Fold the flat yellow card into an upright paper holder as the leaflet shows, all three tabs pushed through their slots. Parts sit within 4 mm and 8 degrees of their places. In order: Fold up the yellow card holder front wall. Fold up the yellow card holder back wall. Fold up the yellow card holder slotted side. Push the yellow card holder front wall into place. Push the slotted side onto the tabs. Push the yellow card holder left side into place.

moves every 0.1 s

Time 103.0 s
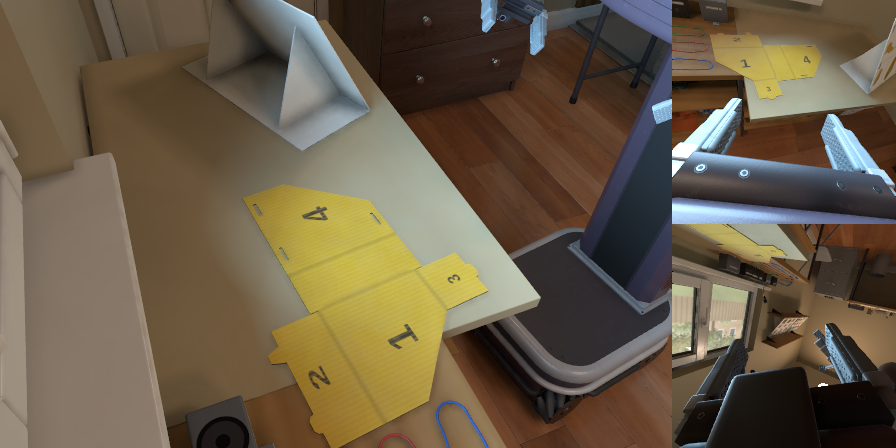C547 R576634490483526405591541495094e569556561 L604618395416554504498490599094e658520404

R501499500
B504503496
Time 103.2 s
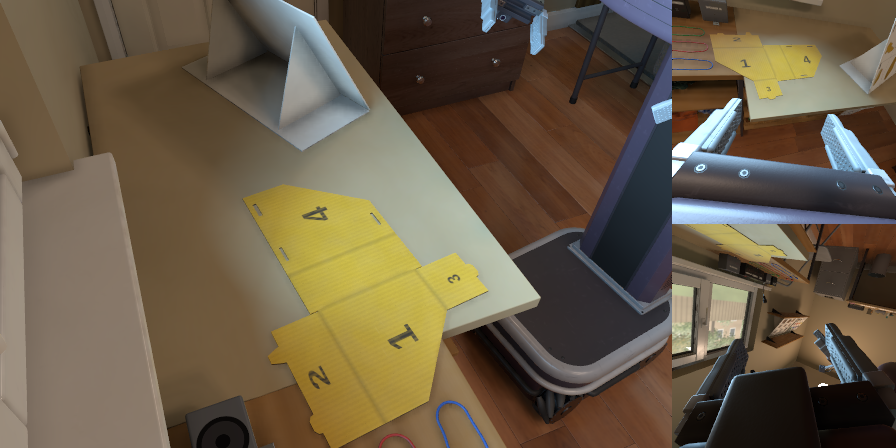C547 R577634490483526405591541495094e569556561 L604618395416554504498490599094e658520404

L501499500 B515509487
R499500498 B529516477
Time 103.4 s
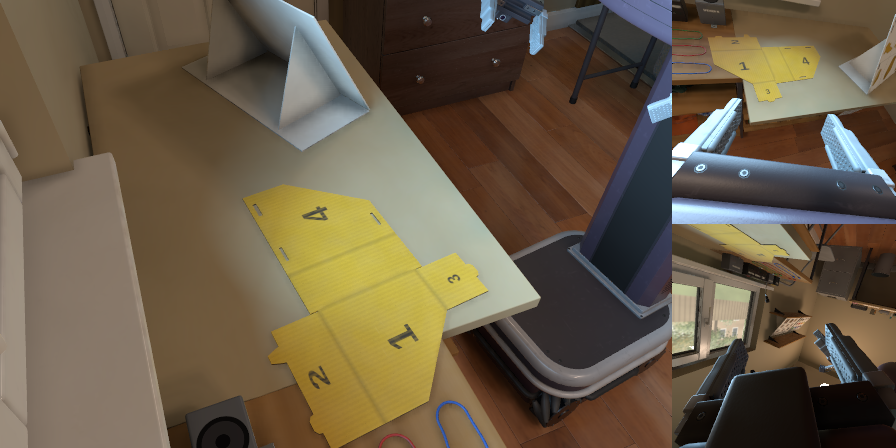C547 R575634489481525405591541492094e569555560 L600617394416553505500490600094e655520402

B540521469
L496503494 B545523465
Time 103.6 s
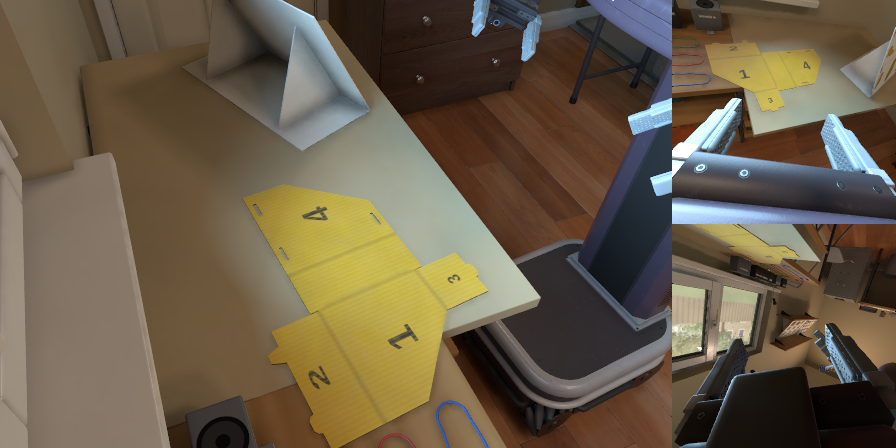C547 R569634483476526406590541488094e567556556 L590618387416553510505490599094e647520394

B542522466
B533518473
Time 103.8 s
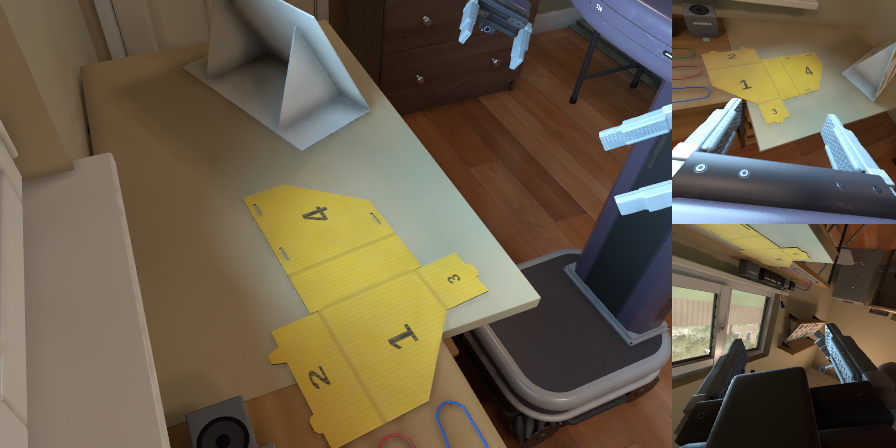C547 R563635478472526408590541484094e566556552 L579619381417554514510489599094e637520386

B519511485
hold
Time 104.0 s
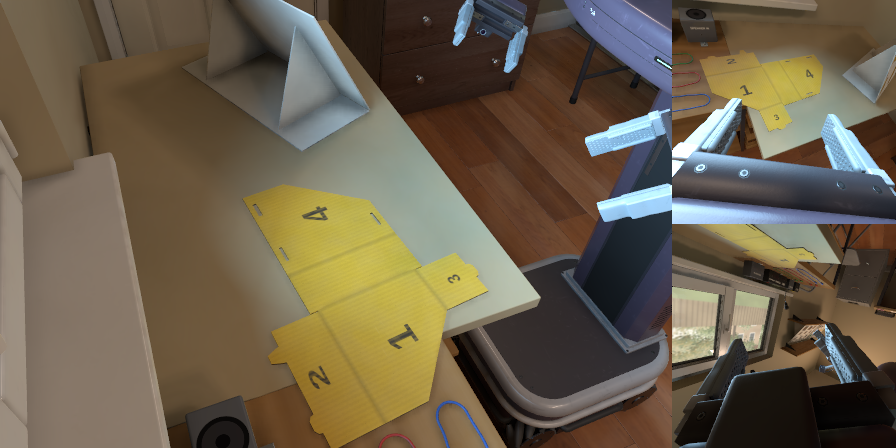C547 R562635477470526408590541482094e565556550 L576619379417554516511489599094e632520382

hold
hold
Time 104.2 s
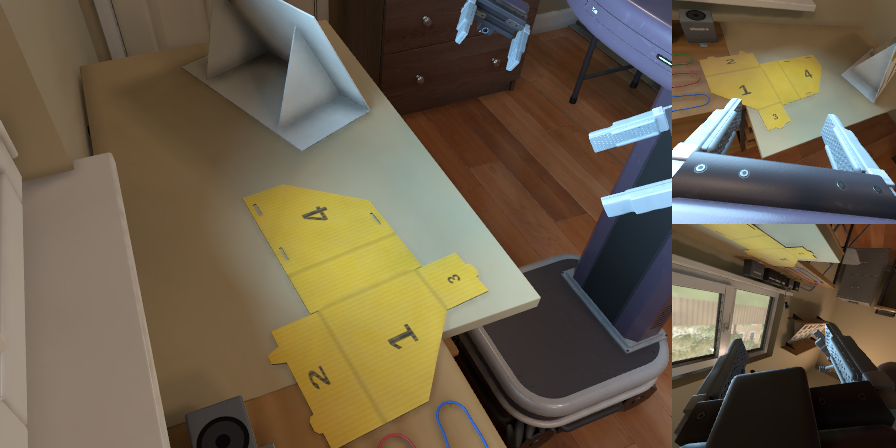C547 R563634478470525408589541482094e565556550 L577618381417553515511490599094e632520382

hold
hold
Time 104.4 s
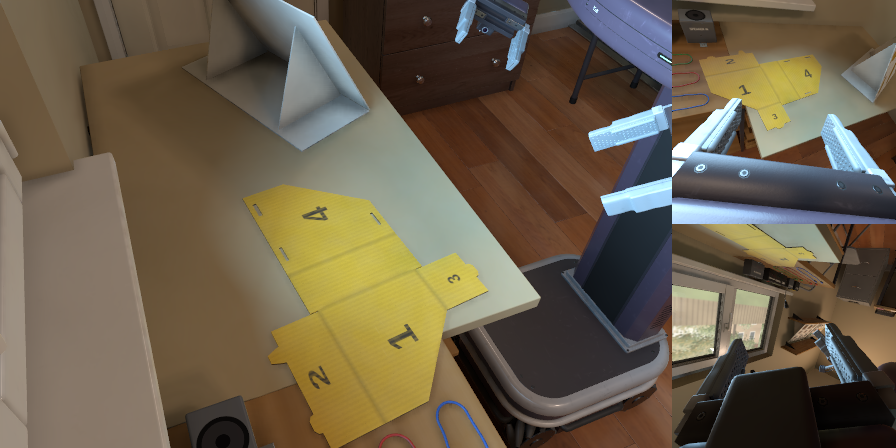C547 R563634478470525408590541482094e565556549 L577618380417554515511490599094e632520382

hold
hold
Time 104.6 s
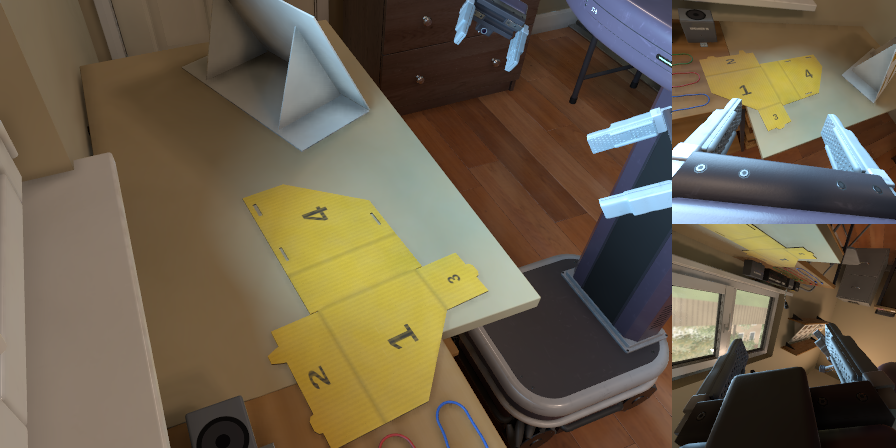C547 R562635478470526408590541482094e565556549 L576618380417554515511489599094e632520382

hold
R498502491507495504500 L493498498501501500460
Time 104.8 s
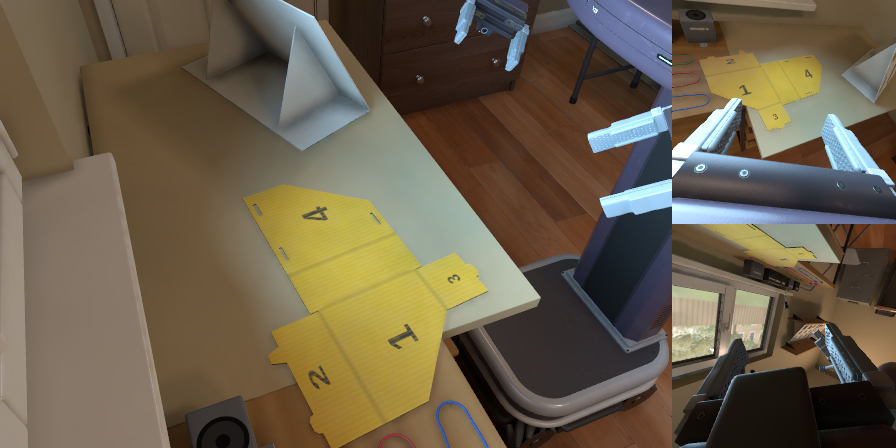C547 R562635478470526408589542483094e565556549 L576618380417554515511489599094e632520382

R494504480514490508500 L485497494503503499460
R491506472519486512500 L479496490505503498461
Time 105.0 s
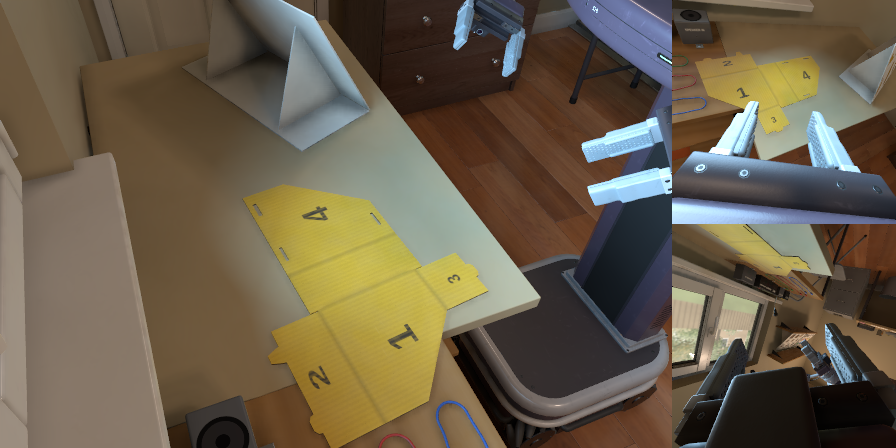C547 R561636473477535409587549497094e559552542 L572617379418554519514487598053e630520381

R491508470522483516500 L477496489505503498500
R491508468525479521500 L476496489506502498500
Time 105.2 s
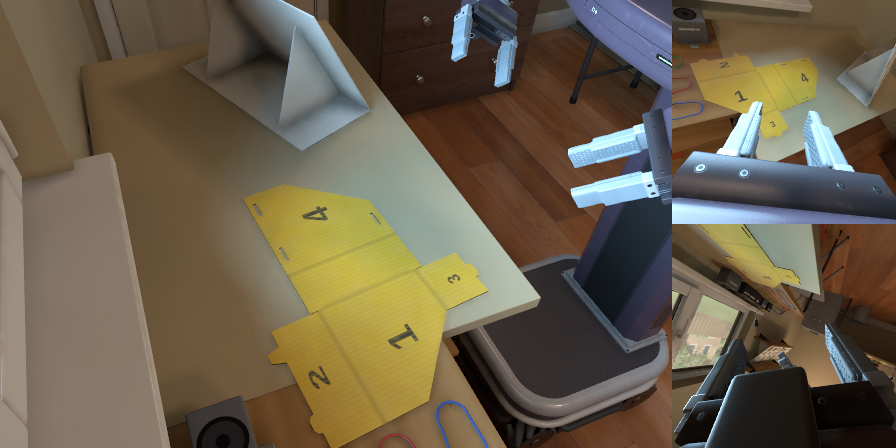C547 R558638466483548414579559517094e553546528 L567617377419555523515482597050e627519380

R491508467526477525500 L476495490506502497500
R490508465525475528500 L475494489506501496500
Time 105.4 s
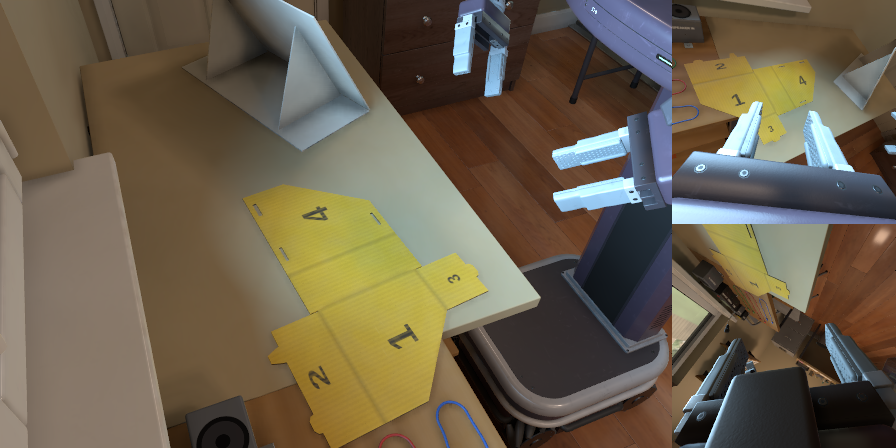C547 R556640458488561421562567542094e551539511 L561616374421556526516477596050e624519378

R489509464524474530500 L474494489507500496500
R488509463523475532500 L473495489507498495500
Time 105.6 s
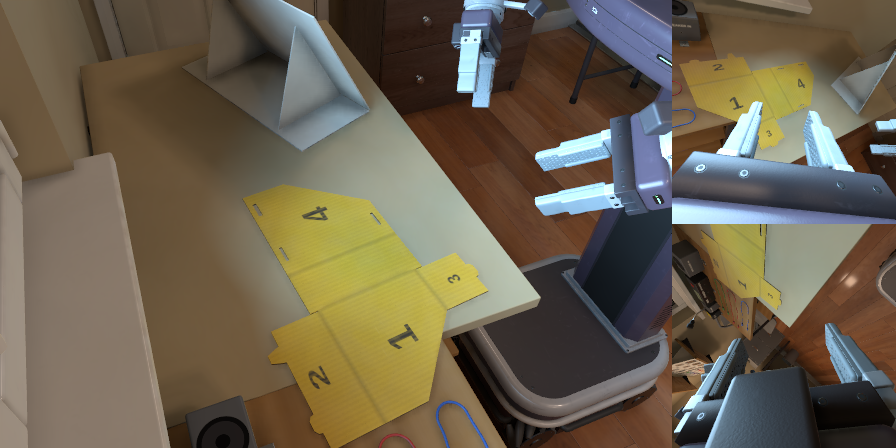C547 R553642450487570430536569563094e553534494 L555615372423557529515471595050e620519377

R488509462522475532500 L473496488507497494500
R489508462521477530500 L475496489507496494500
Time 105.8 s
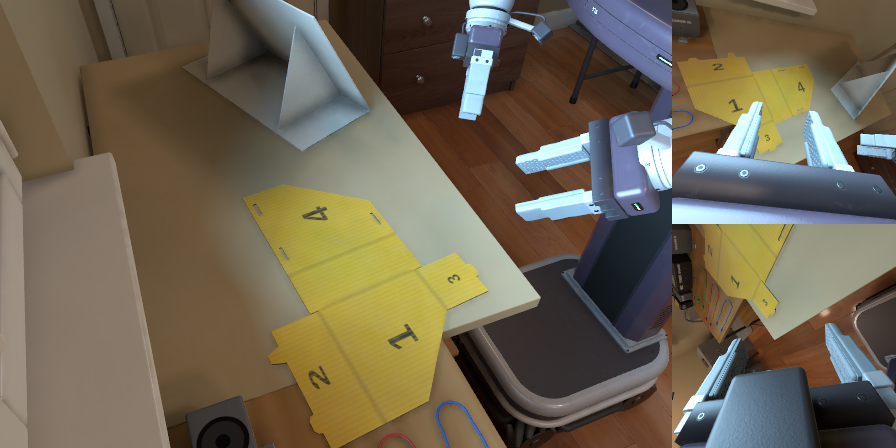C547 R551644441482577439508563577094e559531480 L549614369425559531511466593050e617520376

R489508461519479528500 L476496489507495494500
R490508461518481527500 L476496490507495493500
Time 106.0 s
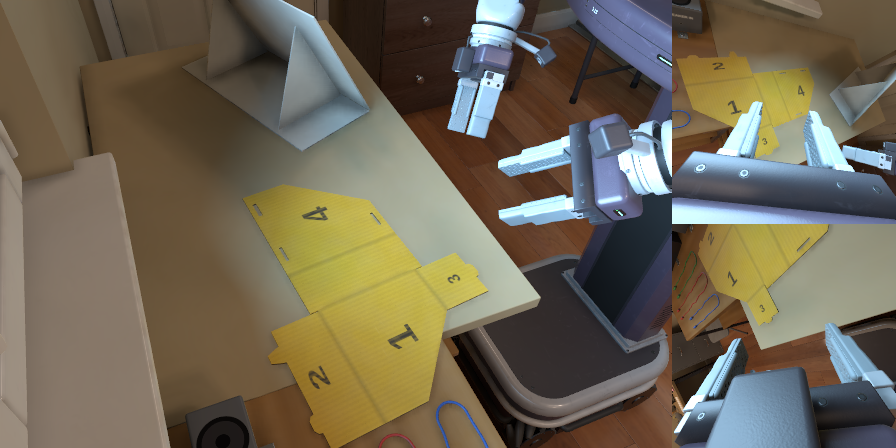C547 R549645435476580445490555583094e566531470 L545614368426560531508461592050e614520375

R491508461518484525500 L477497490507494493500
R493509461516487521500 L479498491507493493500
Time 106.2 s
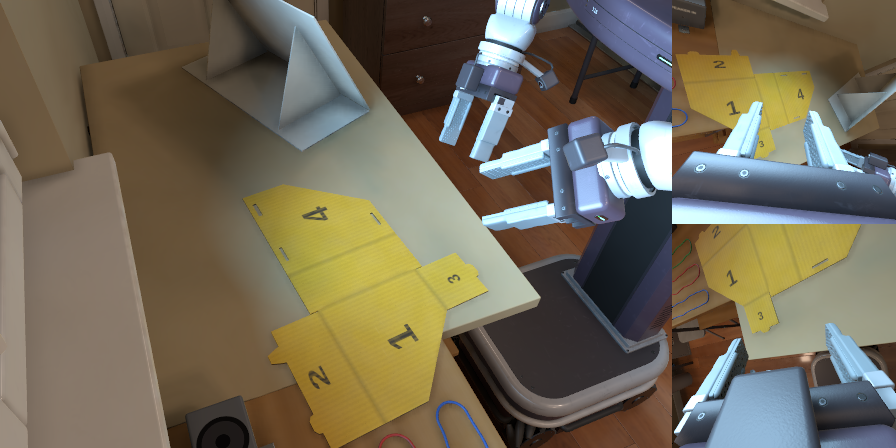C547 R546648424466581453467536587094e573532461 L539613365429563532500455589050e610521374

R495509462515489518500 L481498491506492493500
R496509464513492516500 L482498492506492493500
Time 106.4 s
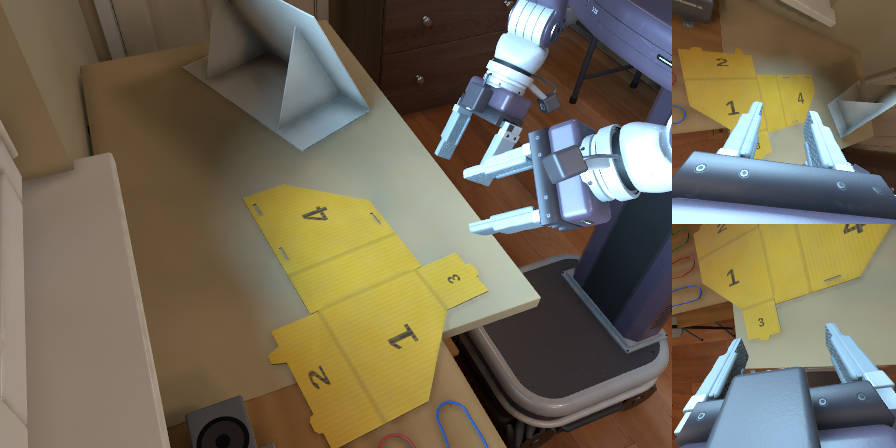C547 R545650416459581459457522587094e577535453 L534613363431565531492451587050e608521373

R498508466512495513500 L484499493506491493500
R500509468510497509500 L486500494505491493500
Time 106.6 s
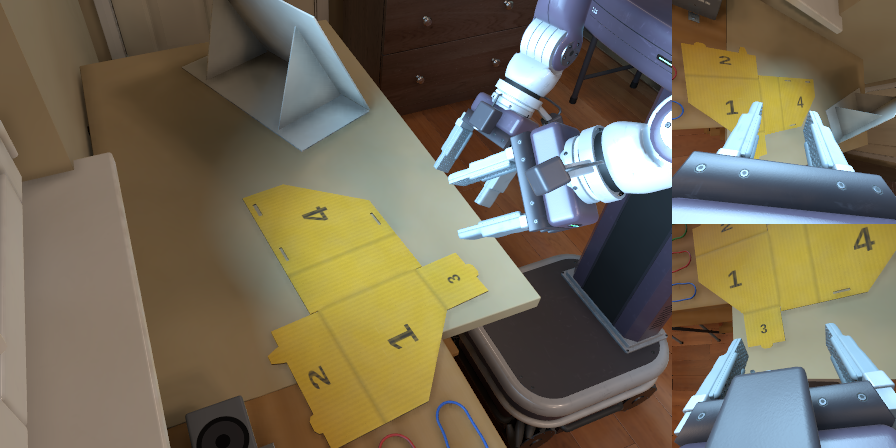C547 R545652408453581465453511588094e581538446 L531613361432567530484447583050e606522373

R501509470508498507500 L488500495505492494500
R502508473506499504500 L490499496505492494500
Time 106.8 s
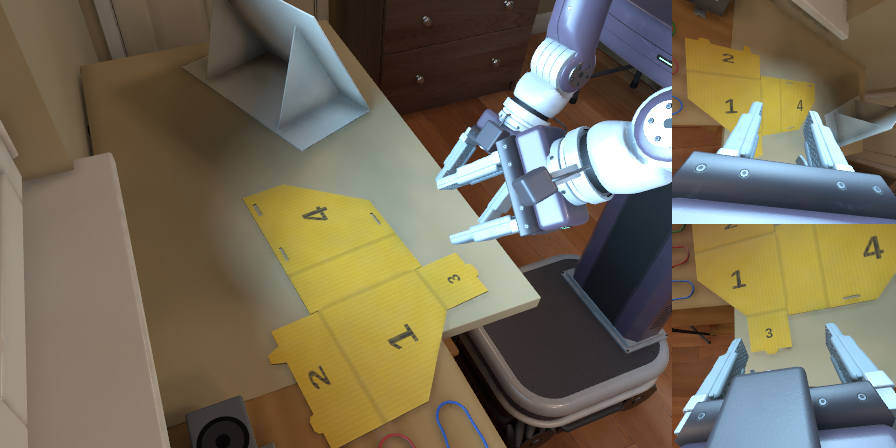C547 R545654402450581469452504588094e583541440 L528613360434569529477445580050e604522373

R503507475505500502500 L491500496504492495500
R503507479503501501500 L493500497503493496500
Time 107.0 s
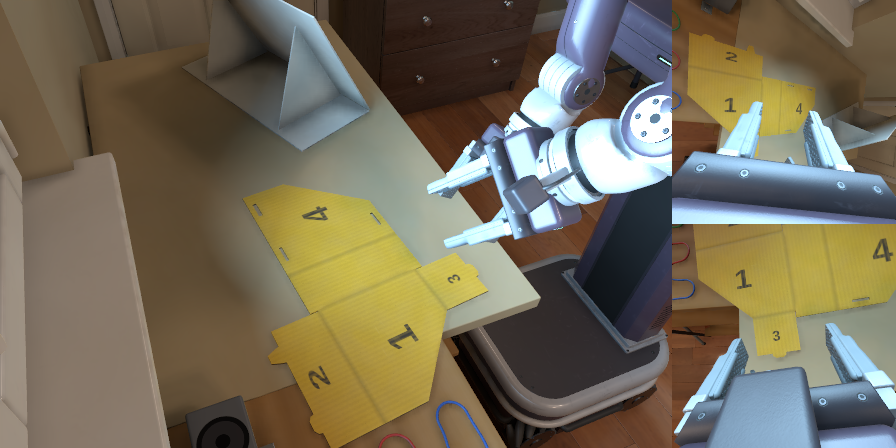C547 R546656397449581472452501588094e585543436 L527614359435571527470443577050e602523373

R504506483502501500500 L495500498503495496500
R502503490 L497499500501497498500
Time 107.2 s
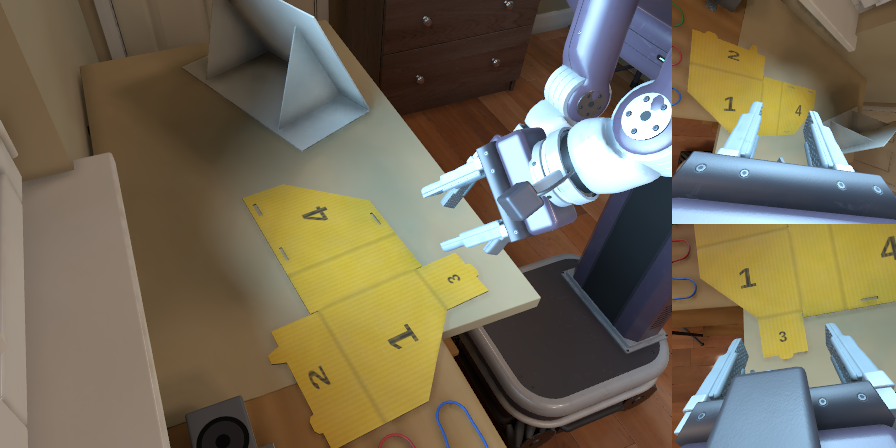C547 R547657394449582473453500588094e586546433 L526614358436572527467442575050e601523373

hold
hold
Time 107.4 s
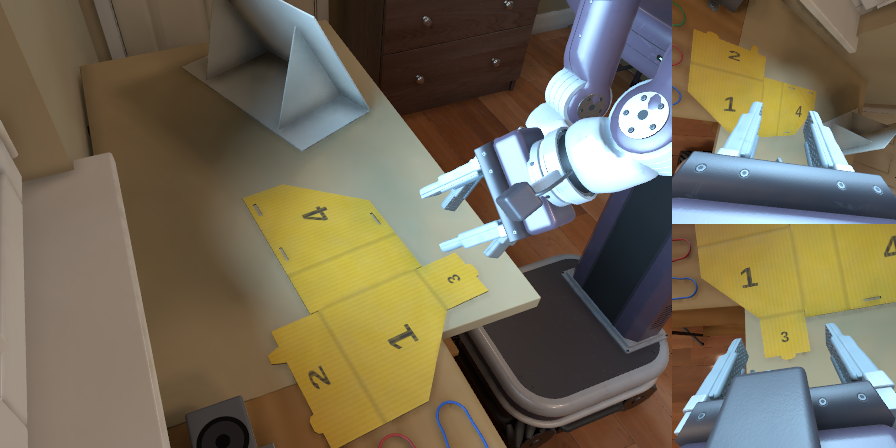C547 R547658393449582473453500588094e586546432 L525614358436572526466443574050e601523373

R501498501 L501498502500500500500
L501499501
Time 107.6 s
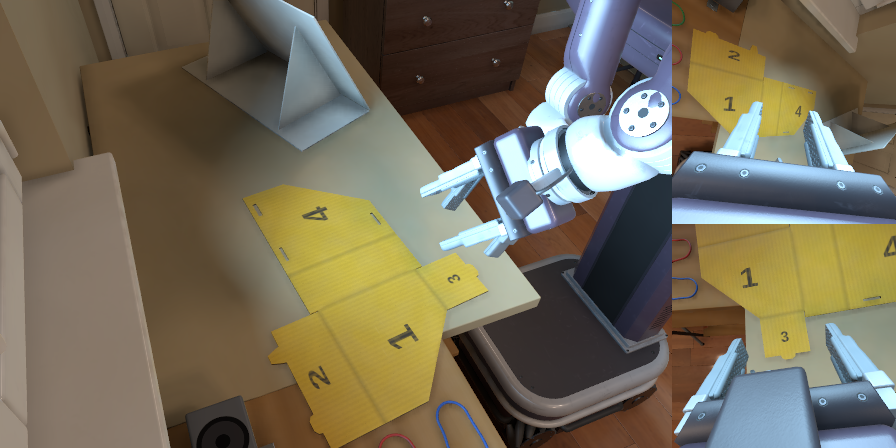C547 R547657393449582473453500588094e586546432 L525614358436572526466443574050e601523373

hold
hold
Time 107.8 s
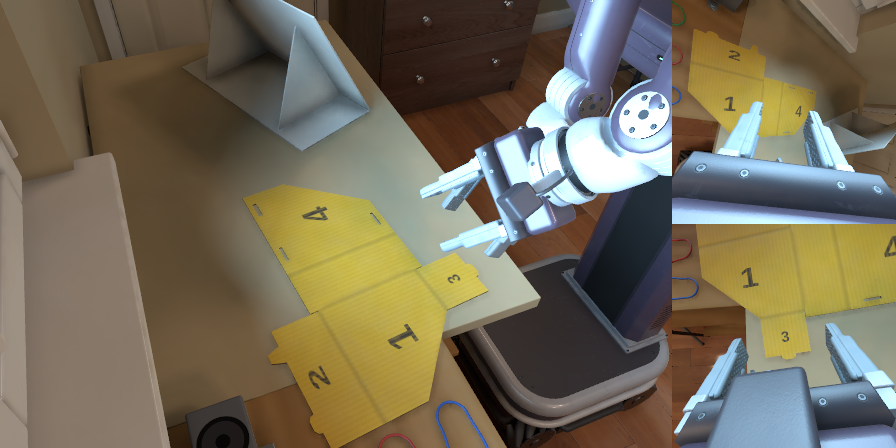C547 R547657393449582473453500588094e586546432 L525614358436572526466443574050e601523373

hold
R500498503 L501498503
hold
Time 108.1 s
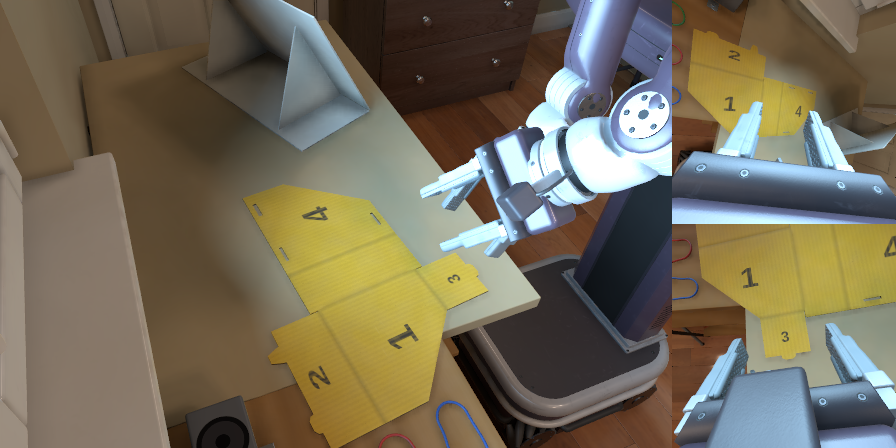C547 R547657393449582473453500588094e586546432 L525614358436572526466443574050e601523373

L501498502
hold
hold
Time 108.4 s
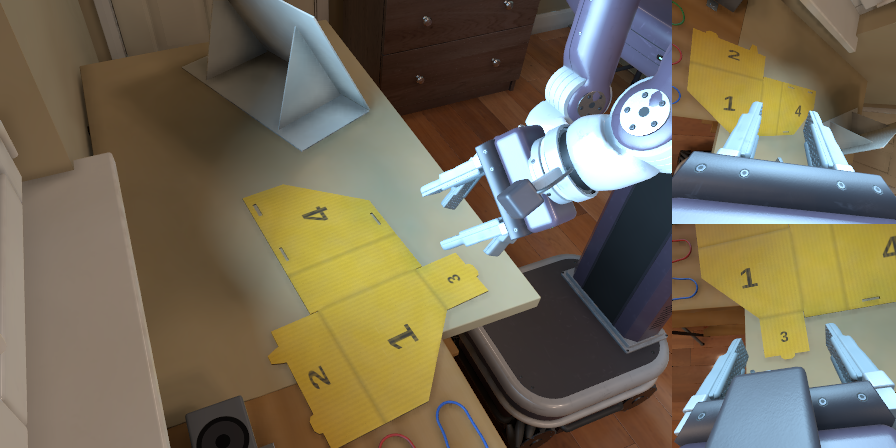C547 R547657393449582473453500588094e586546432 L525614359436572526466443574050e601523373

hold
R500501501 L501501502
R500507502e499508500 L501507502e499508500
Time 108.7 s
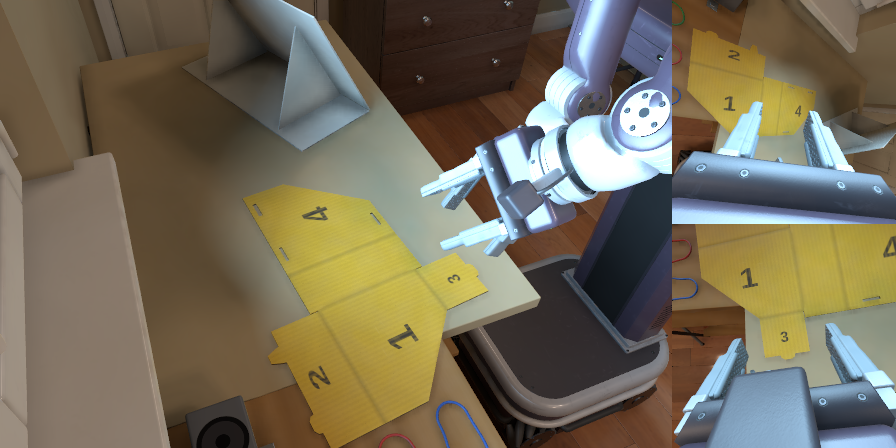C547 R547657393449582473453500588094e586546432 L526614359436572526466443574050e601523373

R501515502e499516500 L500515502e499517499
R501522501e499523500 L500522501e498523499
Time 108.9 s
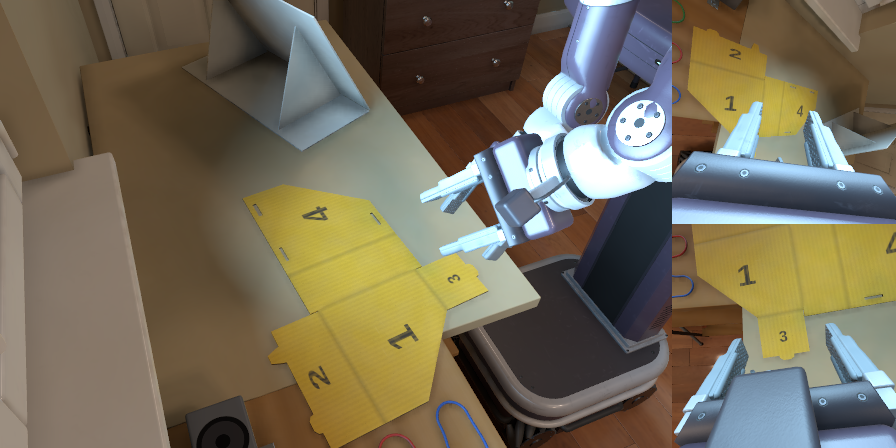C547 R547661393449582473453500588094e586549432 L525617359436572526466443574050e601526373

R500524500e499524499 L501523501e498524499
R500523501e499524500 L501523501e499523499
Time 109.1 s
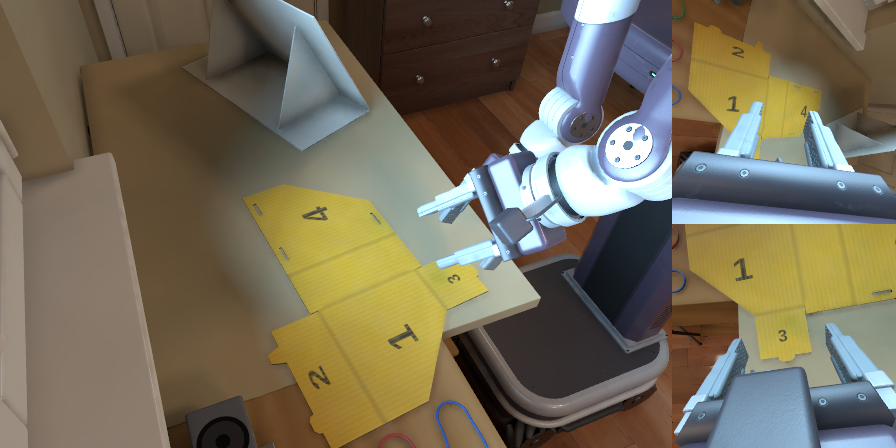C547 R547666393449582473453500588094e586555432 L525623359436572526466443574050e601531372

R501521502e500522500 L501521501e499522499
R501518502e500520500 L501518502e500521500
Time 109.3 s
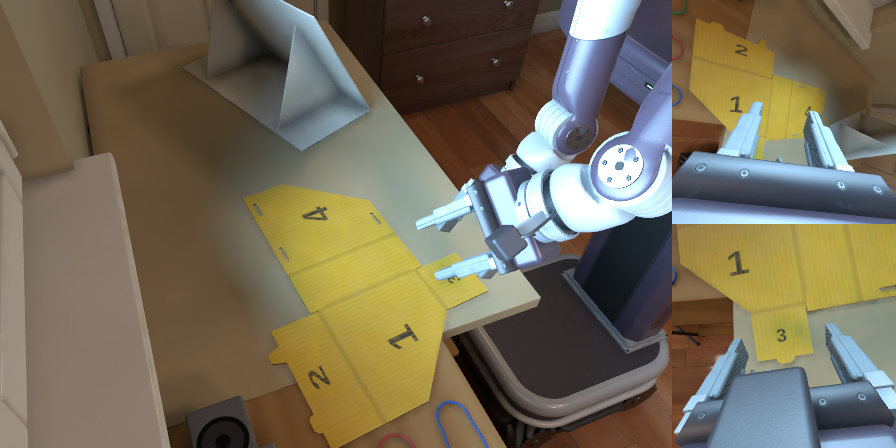C547 R547671393449582473453500588094e586560432 L526628359436572526466443574050e601536372

R501516501e500518501 L500515502e501519501
R500511501e500513502 L500510501e501515501
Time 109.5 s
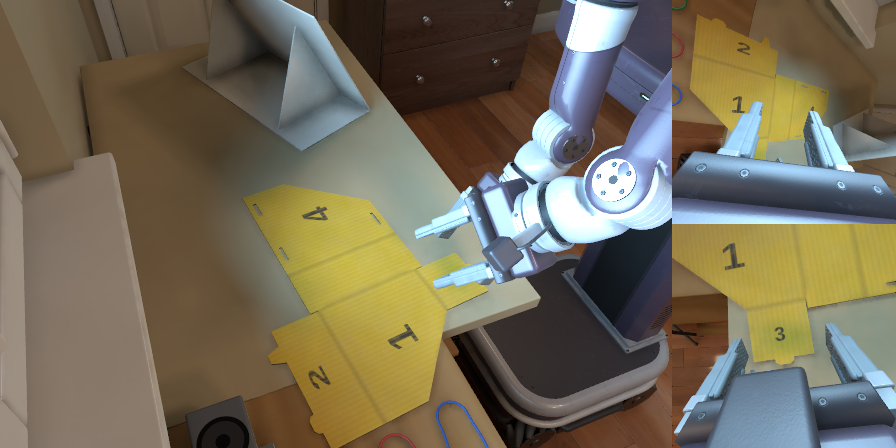C547 R547675393449582473453500588094e586563432 L525631359436572526466443574050e601540373

L501504501e501508500
hold
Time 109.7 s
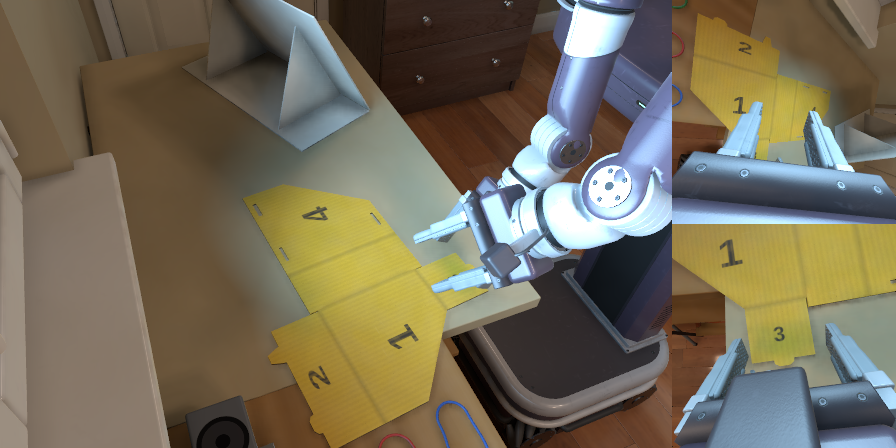C547 R547676393449582473453500588094e586565433 L525633359436572526466443574050e602542373

hold
R501500501
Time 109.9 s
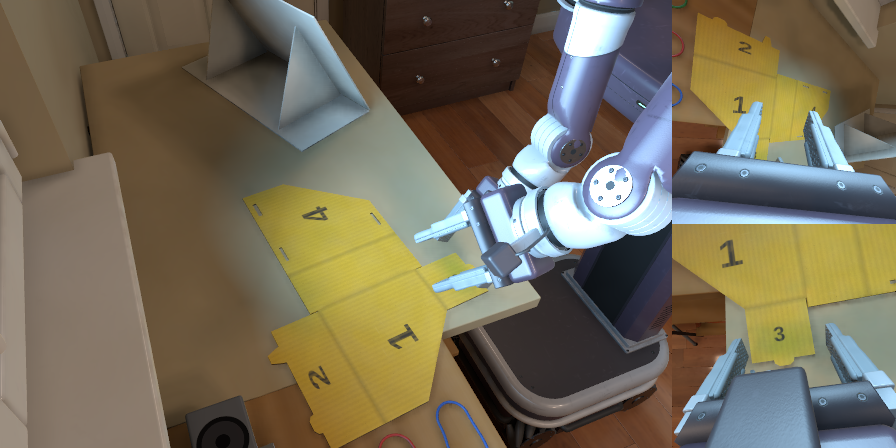C547 R547676393449582473453500588094e586565433 L526633359436572526466443574050e602541373

hold
R500502499
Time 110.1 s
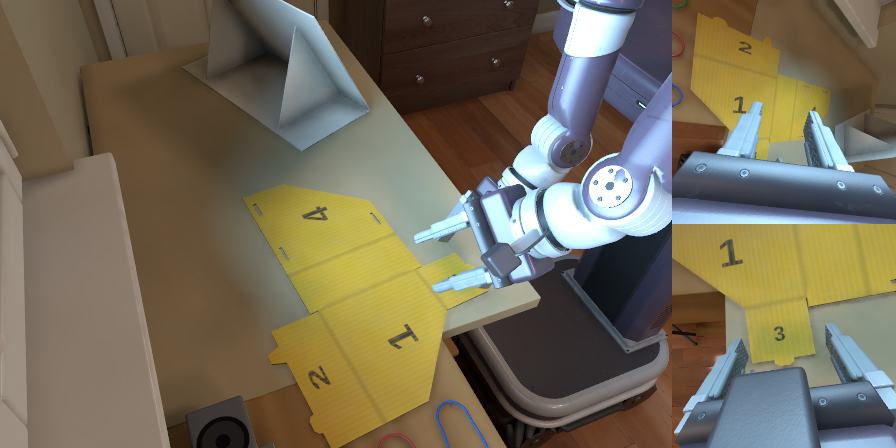C547 R547676393449582473453500588094e586565433 L526633359436572526466443574050e601542373

R500507496500500499500
R501511494
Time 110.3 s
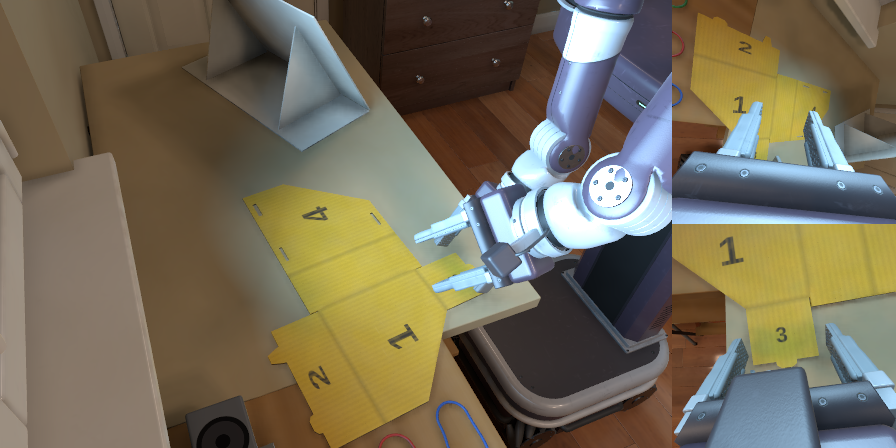C547 R546678392450582473453500588094e586566432 L526633359436572526466443574050e601542373

R501510497 L500499501
R500506500
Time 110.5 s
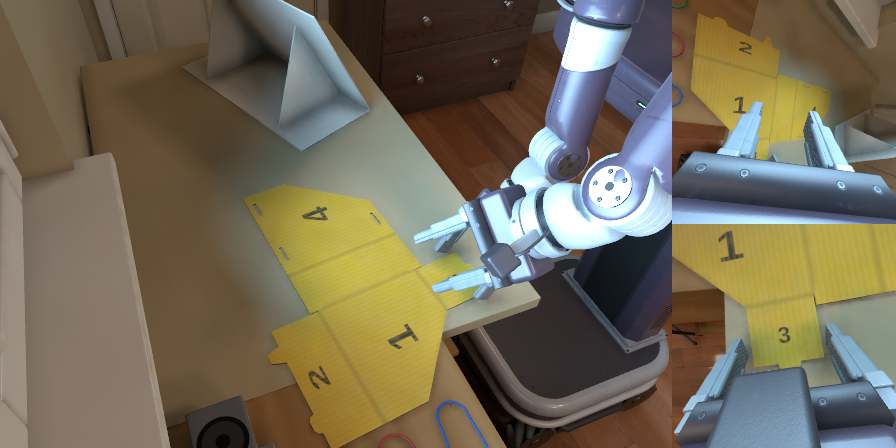C547 R547681391450582473453500588094e586569431 L525633359436572526466443574050e601542373

R500504501
R501503501
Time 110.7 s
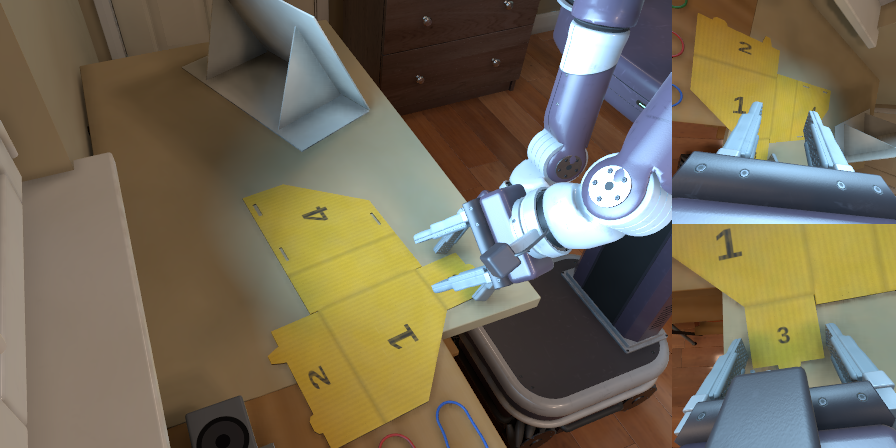C547 R546681391450582473453500588094e585570431 L525633359436572526466443574050e601542373

R501501501
hold
R501500501500500500500
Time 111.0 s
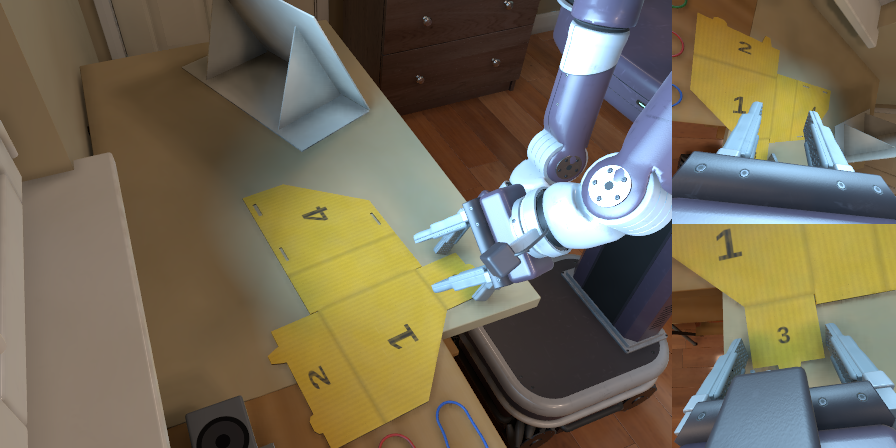C547 R546681391450582473453501588094e585570431 L525633359436572526466443574050e601542373

hold
hold
R501500501500500500488
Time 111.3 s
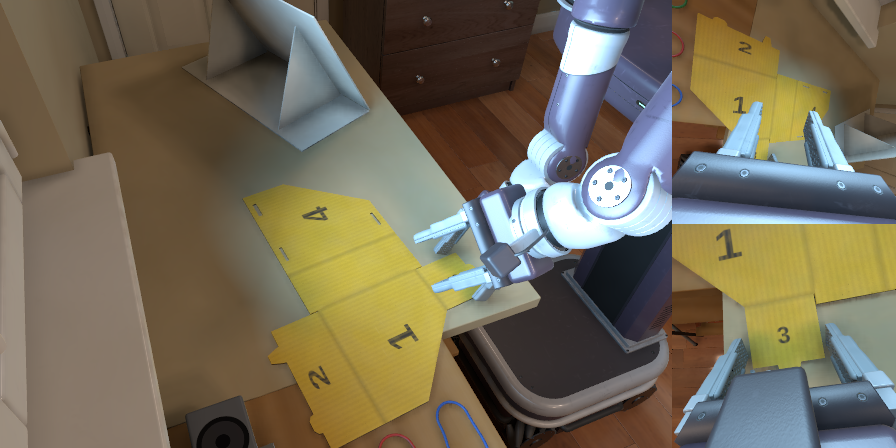C547 R546681391450582473453501588094e585570431 L525633359436572526466443574050e601542373

hold
hold
